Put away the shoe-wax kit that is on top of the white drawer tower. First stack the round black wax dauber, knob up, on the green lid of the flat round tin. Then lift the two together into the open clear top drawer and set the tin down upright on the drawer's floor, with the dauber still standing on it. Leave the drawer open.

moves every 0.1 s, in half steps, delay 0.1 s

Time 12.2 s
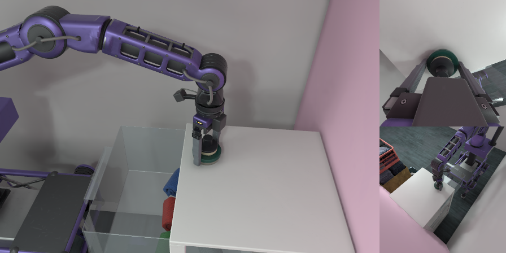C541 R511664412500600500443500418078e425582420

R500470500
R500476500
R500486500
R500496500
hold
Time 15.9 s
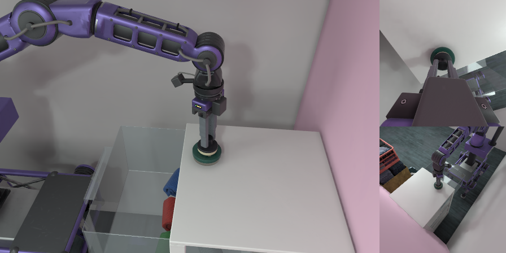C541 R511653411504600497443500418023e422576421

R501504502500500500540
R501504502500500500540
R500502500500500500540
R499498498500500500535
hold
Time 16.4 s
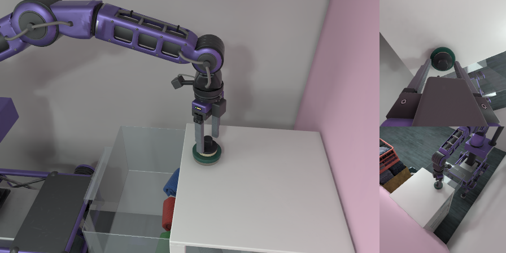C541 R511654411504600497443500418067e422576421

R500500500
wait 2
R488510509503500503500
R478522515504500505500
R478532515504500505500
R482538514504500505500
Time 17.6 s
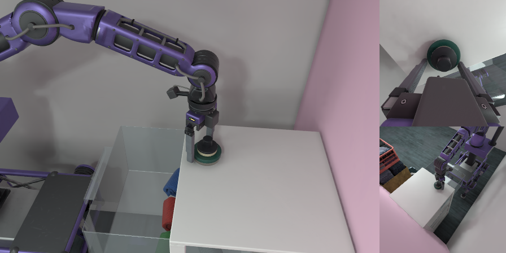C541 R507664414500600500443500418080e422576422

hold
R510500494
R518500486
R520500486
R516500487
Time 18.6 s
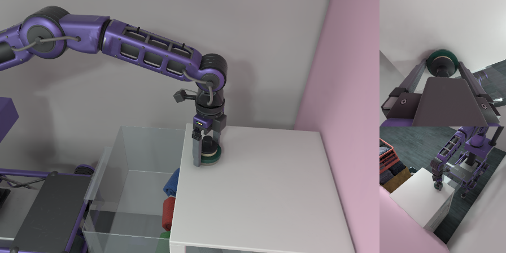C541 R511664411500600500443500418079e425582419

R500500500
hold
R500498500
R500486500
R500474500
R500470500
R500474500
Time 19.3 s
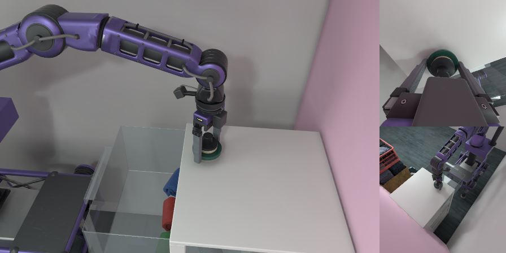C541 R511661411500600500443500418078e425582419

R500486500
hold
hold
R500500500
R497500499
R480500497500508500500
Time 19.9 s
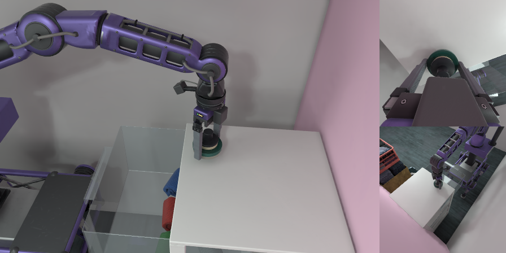C541 R511658411500600500443500418078e424581419

R458498493500516500500
R433496488500524500500
R414498484500532500500
R401498483500536500500
R396500483501536502500
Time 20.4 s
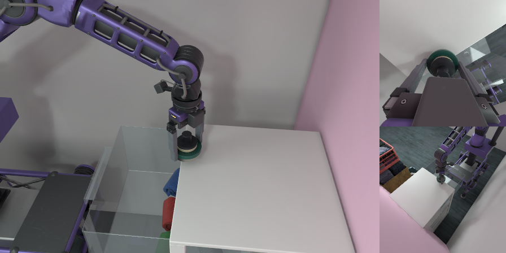C541 R498658409501600500430501429078e415565421

R396502483501538502500
R399502484501538502500
R411512486499536503500
R424528487499536503500
R447550491501538502500
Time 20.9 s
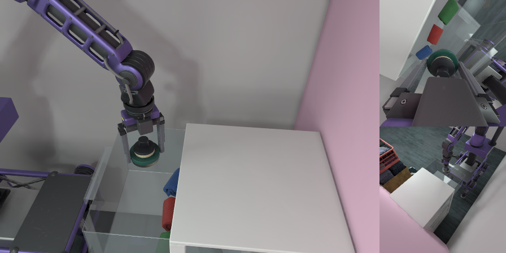C541 R469660404500600500408500460078e399548423

R467568494500538500500
R486586497500536500500
R494598500500536500500
R499602498500538500500
R500602500500534500500
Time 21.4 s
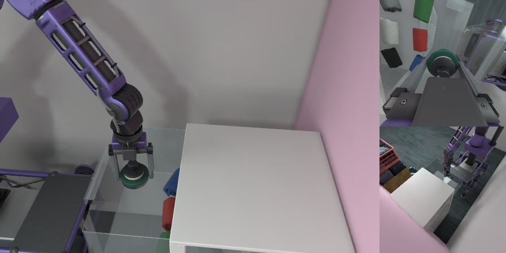C541 R463682403500600500400500495078e405553425

R500604500500522500500
R500604500
R502596499499502498500
R502582499
R500560500
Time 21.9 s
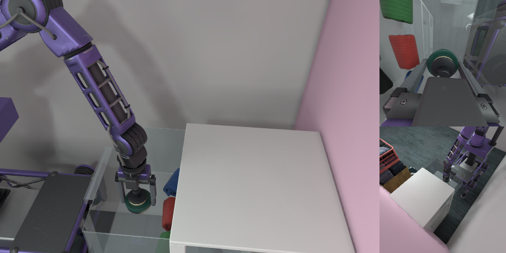C541 R463709403500600500400500509078e419570423

R500540500
R500526500
R498520501
hold
R500506500
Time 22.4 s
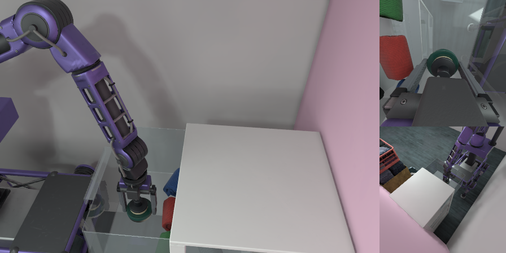C541 R463718403500600500400500509078e423578421

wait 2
R500506500500500500510
hold
R500496500
R500472500
R500452500
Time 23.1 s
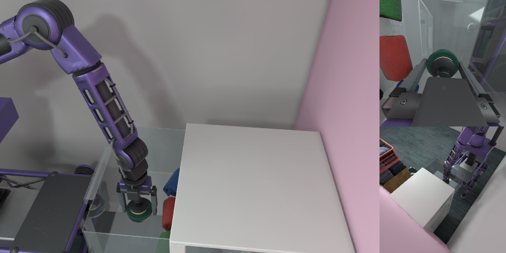C541 R463718403500600500400500509080e423578421

R501438502
R500424500
R500408500
R498398501
R498394501
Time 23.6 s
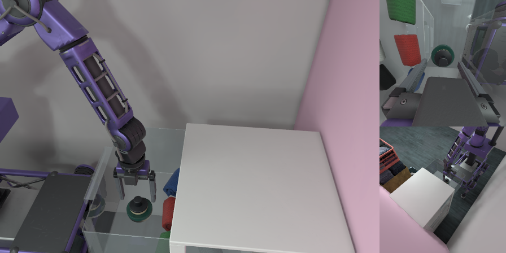C541 R463700403500600500400500509080e415565424

R500396500
R502396499
R500400500
R500404500
R500420500
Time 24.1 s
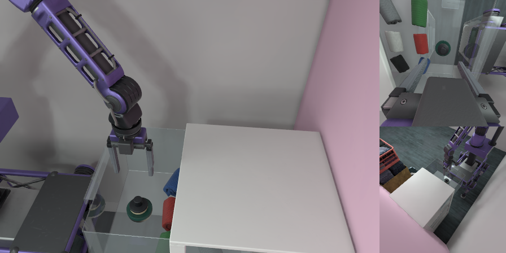C541 R463671403500600500400500509080e401550427

R500444500
R500468500
R500488500
hold
hold
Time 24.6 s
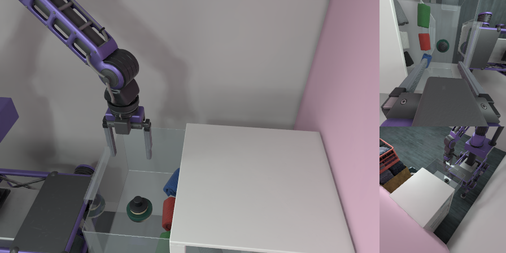C541 R463658403500600500400500509080e394544428

hold
hold
hold
hold
hold
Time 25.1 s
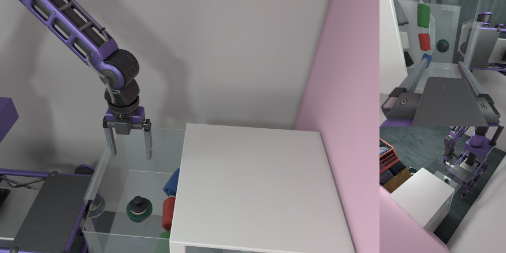C541 R463658403500600500400500509080e394545428

hold
hold
hold
hold
hold
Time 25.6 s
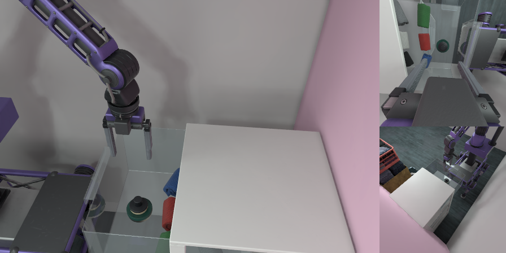C541 R463658403500600500400500509080e394545428

done
